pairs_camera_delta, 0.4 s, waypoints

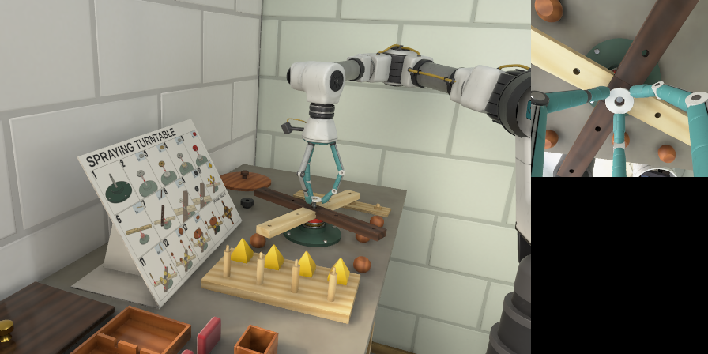R 122 52 1081, -5 95 30, 67 -19 71, 29, tips 0 -20 198, 18 10 199, -20 11 199. Base. Camera 1270, 5 -95 -30

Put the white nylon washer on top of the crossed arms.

position x=-1 y=+13 z=+4 rotation rx=+0.0 ry=+0.0 rz=+0.1 grip=-15 thumb thumb_x=+0 thumb_y=+7 thumb_z=-2 index index_x=-10 index_y=-5 index_z=-3 middle middle_x=+12 middle_y=-7 middle_z=-4 | base forward=+0 left=+0 turn_left=+0.0
